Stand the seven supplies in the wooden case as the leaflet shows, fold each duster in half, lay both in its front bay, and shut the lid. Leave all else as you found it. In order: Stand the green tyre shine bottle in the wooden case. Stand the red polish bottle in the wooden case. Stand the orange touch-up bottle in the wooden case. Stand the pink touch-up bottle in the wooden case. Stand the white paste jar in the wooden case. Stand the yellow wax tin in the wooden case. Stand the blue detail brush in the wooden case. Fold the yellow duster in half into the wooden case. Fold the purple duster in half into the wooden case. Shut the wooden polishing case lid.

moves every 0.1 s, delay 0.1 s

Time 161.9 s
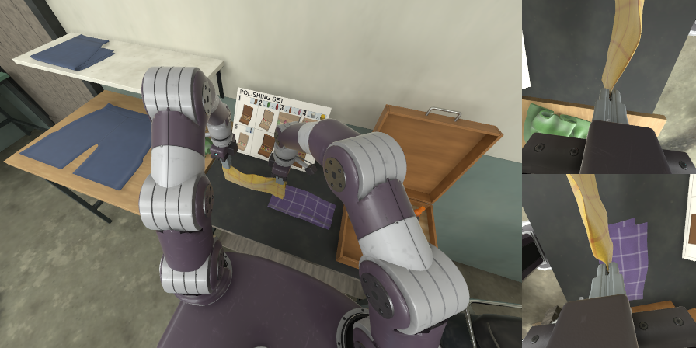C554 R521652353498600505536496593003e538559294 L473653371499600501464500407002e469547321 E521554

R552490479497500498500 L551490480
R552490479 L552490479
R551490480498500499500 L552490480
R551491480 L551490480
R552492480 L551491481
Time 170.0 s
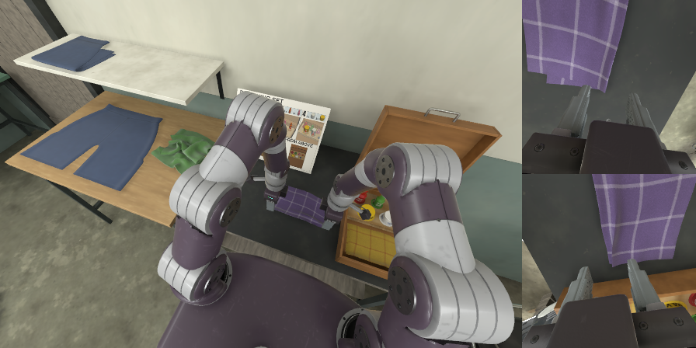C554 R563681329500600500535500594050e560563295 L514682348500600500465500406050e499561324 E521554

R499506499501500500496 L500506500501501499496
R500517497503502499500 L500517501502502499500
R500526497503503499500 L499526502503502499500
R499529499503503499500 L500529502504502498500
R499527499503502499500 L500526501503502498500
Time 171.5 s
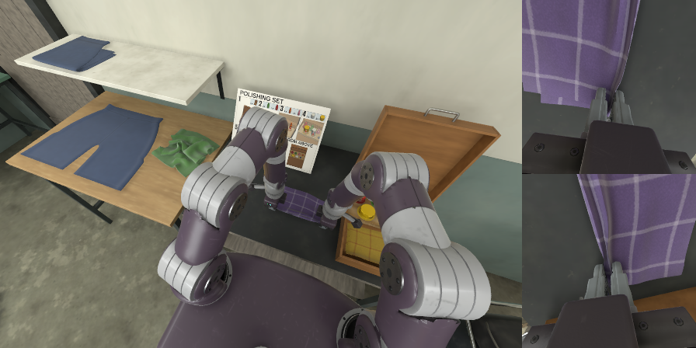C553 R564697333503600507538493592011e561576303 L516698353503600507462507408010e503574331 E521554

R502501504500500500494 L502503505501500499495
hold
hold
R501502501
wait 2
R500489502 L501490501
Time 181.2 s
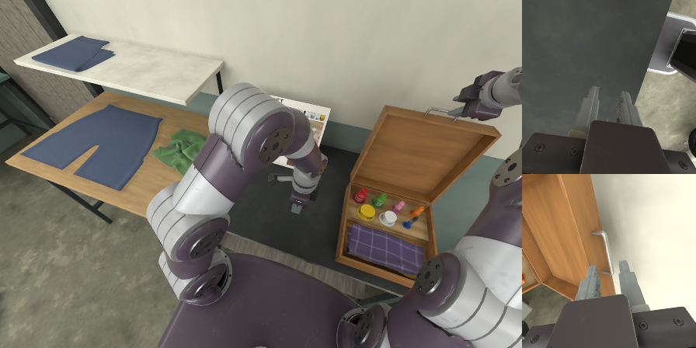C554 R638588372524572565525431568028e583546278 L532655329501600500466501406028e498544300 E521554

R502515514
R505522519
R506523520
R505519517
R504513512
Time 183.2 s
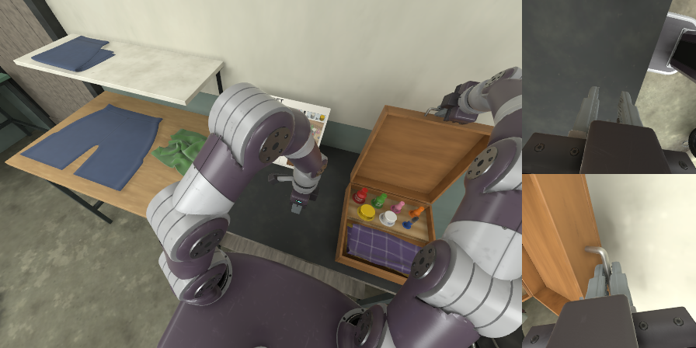C554 R641600383524572565525431568008e589556288 L532655329501600500466501406028e498544300 E521554

R498498498
R496497492
R493495485499500500500
R490494476498500500500
R488494470497500501500
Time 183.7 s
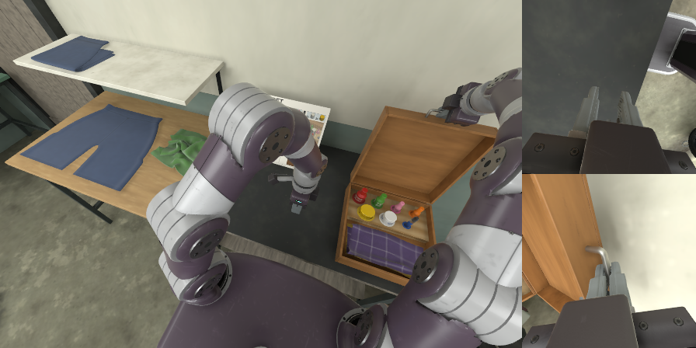C554 R640599379524573564526431568008e587553285 L532655329500600500466501406028e498544300 E521554

R486494464496499501500
R484495459495499501500
R483498454494500502500
R482500452494500502500
R482503451494500502500
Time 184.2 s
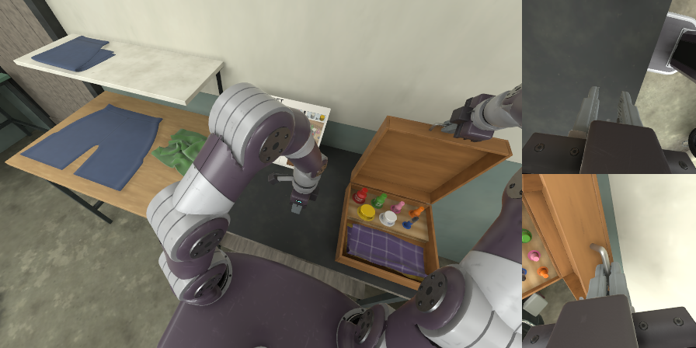C554 R632597359522578559527437573008e580542272 L532655329500600500466500406028e498544300 E521554

R481506451493500502500
R482509451492500503500
R482512451492499503500
R482515452492500503500
R483518453491500503500
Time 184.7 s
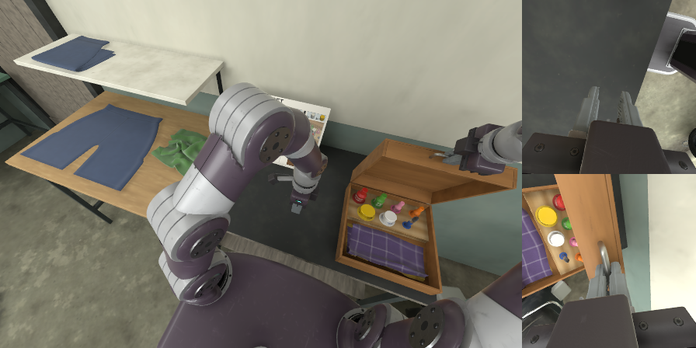C554 R622603332518585549530448580008e568535254 L532655330501600500466500406028e498544300 E521554

R483521455491500503500e488493483 Le500501500
R483524456491500503500e490492486 Le500501500
R484527457490500504500
R484530458488500505500
R485532460487500505500
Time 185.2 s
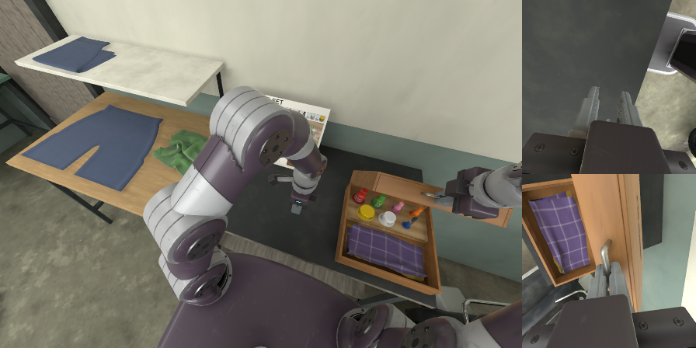C554 R614618310513593534532463588007e563533247 L532656330501600500466501406028e498545301 E521554

R486534462487500505500
R487536465487500505500
R487539467486500506500
R488541469486501506500
R489542472487501505500
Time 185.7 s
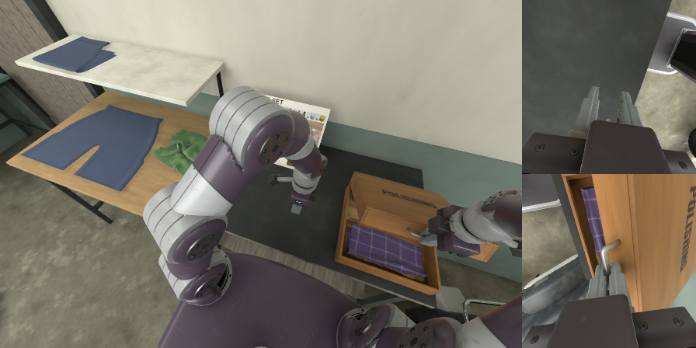C554 R608636293505599514533485593008e565535249 L532656330501600501466501406028e498545301 E521554

R491543476490500504500
R491544479492500503500
R493544482
R493545485
R495542489500501501500
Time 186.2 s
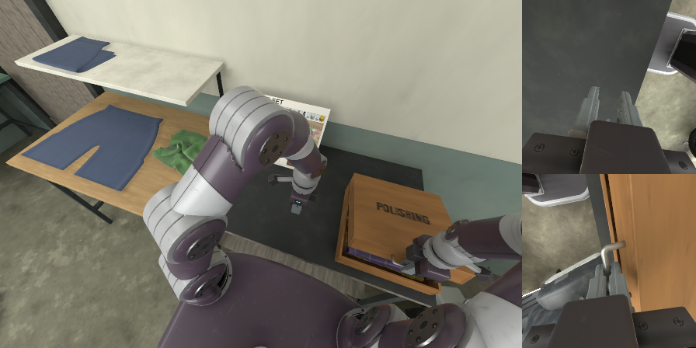C554 R604662281501600500534499594008e579544260 L532656330501600501466501406028e498545301 E521554

R496537492
R496531494
R497526496
R498520498
R498514499
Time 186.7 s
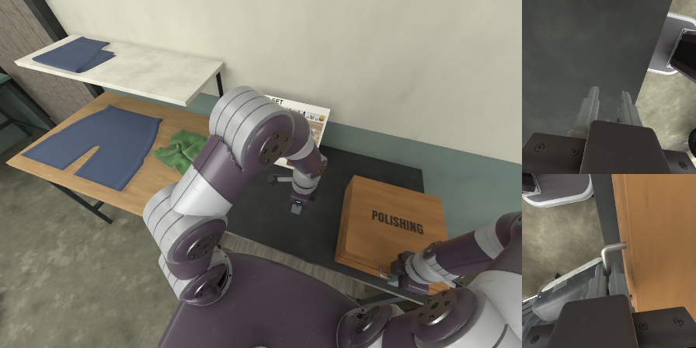C554 R603678278500600500534500594008e588553266 L532656330501600500466501406028e498545300 E521554

R498507499
hold
hold
hold
R498501499500500500509 L499499500500500500540
R499498499 L499499500500500500540
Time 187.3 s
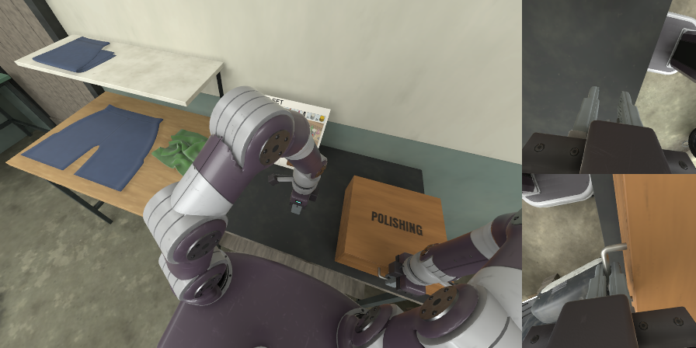C554 R603680278500600500534500594008e590555267 L532656330501600500466501406028e498545300 E521554

R500488500 L499499500500500500540
R500476500 L499499499500500499530
R499465500
R500457500
R504452501
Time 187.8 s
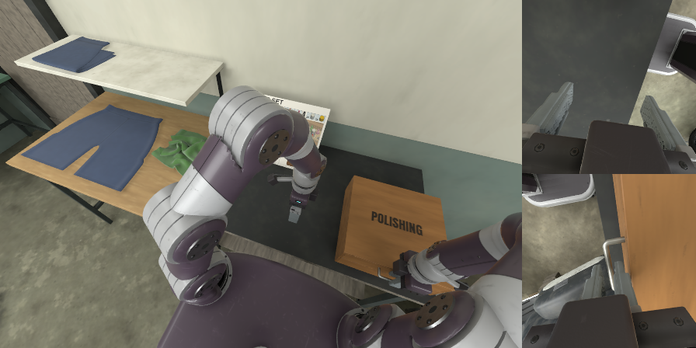C554 R603672278501600500534499594017e584549263 L532656330501600500466501406094e498545300 E521554

R509451502500500500540
R514454504500500500540
R517460504499500501540
R516469504499500501537e496490495
R513478503
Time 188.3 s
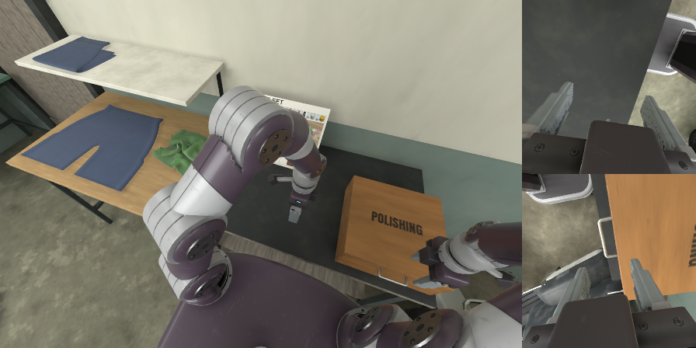C554 R609647279500600501534499594071e572537252 L532656330501600500466501406094e498545301 E521554

R507488502
hold
hold
hold
hold
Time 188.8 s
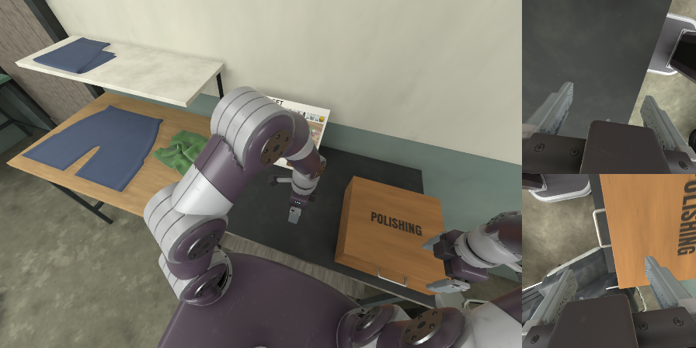C554 R612644280500600500534500594094e572537252 L532657330501600500466501406094e498546301 E521554

hold
hold
hold
hold
hold
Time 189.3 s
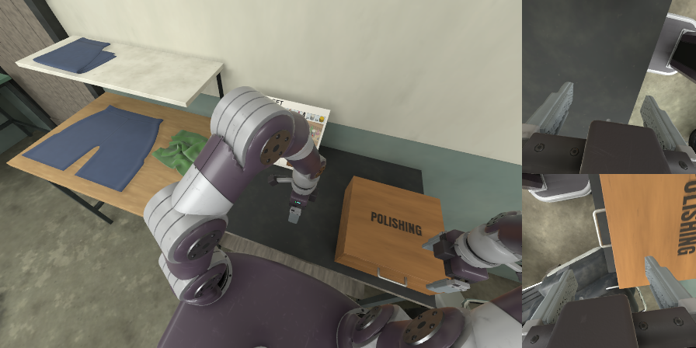C554 R612644280500600500534500594094e572537252 L532657330501600500466501406094e498546301 E521554

done
